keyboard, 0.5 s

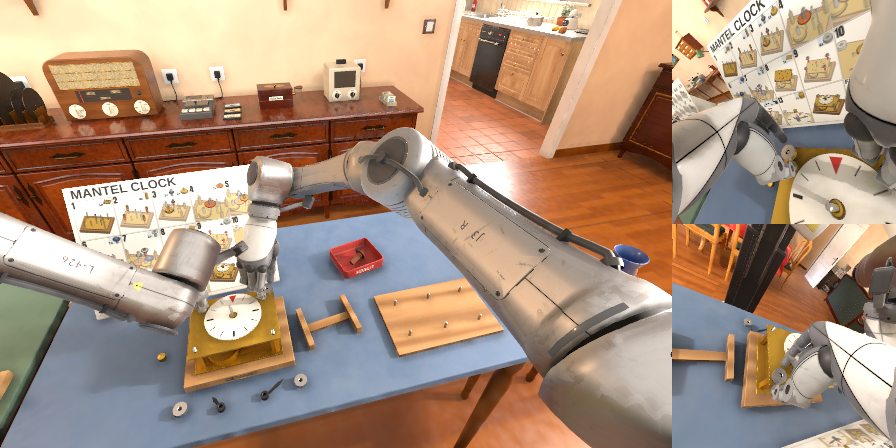R -148 537 477, -2 100 -3, -20 -3 -98, 19, tips 15 26 134, 17 76 135, 7 47 79, -11 43 71. L -288 537 437, 0 100 3, 76 2 -65, 19, tips 15 -26 134, 17 -76 135, 7 -47 80, -11 -43 71. Base. Camera 638, 0 61 79, 100 0 0

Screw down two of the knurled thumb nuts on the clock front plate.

R> f1 q8 x1 L> d1 f2 s1 q8 x1
